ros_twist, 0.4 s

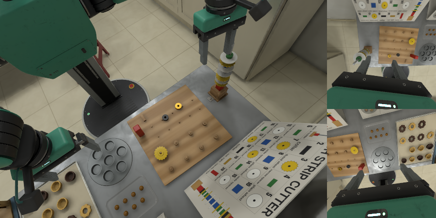R 603 -93 1047, 0 0 -100, 0 -100 0, 110. L 597 366 1088, 15 -7 -99, -17 -98 4, 63. Camera 816 95 1457, -42 15 -90, 57 81 -13

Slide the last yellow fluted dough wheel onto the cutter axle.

right_twist: {linear: {x: 0.000, y: 0.001, z: 0.000}, angular: {x: 0.00, y: 0.00, z: 0.00}}
right_gripper: {position: 0.110}
left_twist: {linear: {x: 0.030, y: -0.206, z: -0.202}, angular: {x: -0.21, y: -0.49, z: -0.40}}
left_gripper: {position: 0.063}
